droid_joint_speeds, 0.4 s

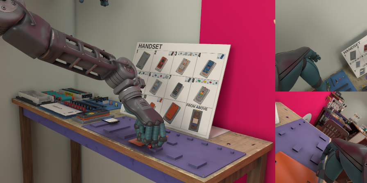R joints -44 21 10 111 -17 -73 103, 183 -498 10, 0 -2 -100, -1 -100 2, 3, tips 17 34 106, 19 59 107, 7 44 67, -10 41 60. L joints 102 20 -88 134 68 -101 111, 340 -21 445, 0 0 -100, -100 0 0, 96, tips 15 12 123, 21 -106 124, 4 -106 125, -13 -107 122. Torso joints 561. Base. Camera -343 -997 296, 68 71 -18, 73 -69 2

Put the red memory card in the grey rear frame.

[0.08, -0.03, -0.07, 0.06, -0.05, -0.13, -0.01, 1.00, 0.000, 0.000, 0.000, 0.000, 0.000, 0.000, 0.000, 0.000, 0.000, 0.000, 0.000, 0.000, 0.00, 0.00, 0.00, 0.00, 0.00, 0.00, 0.00, 0.00, 0.000, 0.000, 0.000, 0.000, 0.000, 0.000, 0.000, 0.000, 0.000, 0.000, 0.000, 0.000, 0.000, 0.000, 0.000, 0.000]
